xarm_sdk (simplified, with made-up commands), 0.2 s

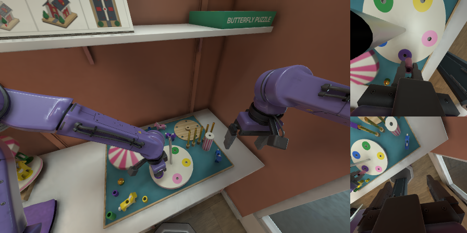R 364 -219 1098, 0 0 -100, 0 -100 0, 94. L 355 84 894, 0 1 -100, -86 -51 -1, 20. Base. Camera 134 1 1426, 74 2 -67, 2 -100 0
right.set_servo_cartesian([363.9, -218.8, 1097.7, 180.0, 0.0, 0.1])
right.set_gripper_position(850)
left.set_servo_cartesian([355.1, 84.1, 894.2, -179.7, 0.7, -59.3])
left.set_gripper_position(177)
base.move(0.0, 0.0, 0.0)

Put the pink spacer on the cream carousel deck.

right.set_servo_cartesian([363.7, -218.6, 1098.0, 180.0, -0.1, 0.1])
left.set_servo_cartesian([351.4, 26.0, 892.1, -180.0, 0.3, -51.8])
left.set_gripper_position(105)
base.move(-0.1, 0.0, 0.0)
